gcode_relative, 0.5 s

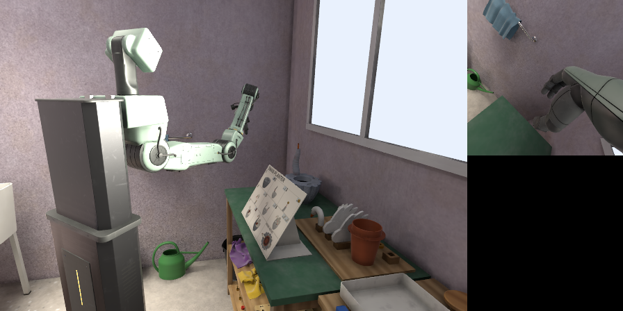R 825 46 428, 25 -2 -97, 63 77 14, 60, tips 20 16 148, 31 95 150, 8 96 150, -13 48 79. Base. Camera -488 -655 637, 84 49 -24, 50 -86 0

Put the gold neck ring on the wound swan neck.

G91 G1 X0.0 Y-1.1 Z-0.1 A0.0 B0.0 C0.0 S60.3
M100 (base) 43.0 -4.4 -11.9
